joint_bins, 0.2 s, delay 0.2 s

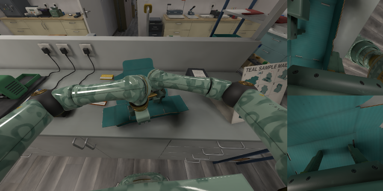R joints 79 26 -84 97 98 -103 93, 500 -88 16, 13 2 -99, 15 -99 0, 76. L joints 79 13 -81 112 113 -117 54, 364 -23 73, 0 -11 -99, -99 -15 2, 0. Torso joints 310. Base. Head -5 49. Camera 152 -6 484, 66 -6 -75, -8 -100 0

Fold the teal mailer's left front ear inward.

128 128 128 128 128 128 128 177 128 128 128 128 128 128 128 0 128 128 128 128 128 128
